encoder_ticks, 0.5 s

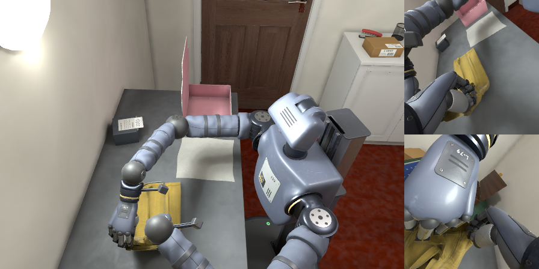R joints 92 14 -77 71 93 -57 -7, 620 90 938, 7 15 -99, 44 88 16, 0, tips 15 44 122, 20 56 125, 4 55 125, -13 51 122, -28 53 109. L joints 89 38 -68 93 108 -88 -36, 506 114 939, 1 15 -99, 6 99 15, 0, tips 17 -44 122, 21 -57 126, 4 -55 125, -12 -51 122, -28 -53 109. Torso joints 530. Base. Camera 520 597 1879, -18 -69 -70, -97 24 1
3093,2202,1166,2860,3102,1404,1972,0,15,44,122,20,56,125,4,55,125,-13,51,122,-28,53,109,3064,2479,1270,3103,3274,1045,1642,0,17,-44,122,21,-57,126,4,-55,125,-12,-51,122,-28,-53,109,530,0,0,2048

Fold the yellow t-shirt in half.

3083,2293,1209,2948,3121,1408,1958,1,17,56,117,20,45,121,4,50,123,-13,50,122,-28,52,109,3113,2398,1261,3083,3262,1015,1707,0,17,-58,116,20,-47,121,4,-50,123,-12,-51,122,-28,-53,109,531,0,0,2048
